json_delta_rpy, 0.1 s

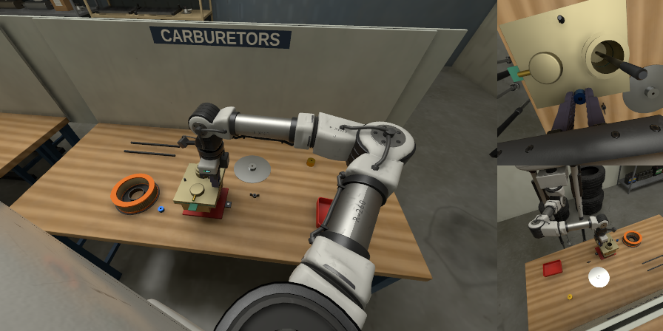R 562 303 137, 0 1 -100, 94 33 0, 17. Base. Head 26 47. Camera 242 35 639, 61 30 -73, 44 -90 0

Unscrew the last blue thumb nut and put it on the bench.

{"arm": {"rotation": {"roll": 0.1, "pitch": -0.2, "yaw": 12.2}, "grip": 0.00}}
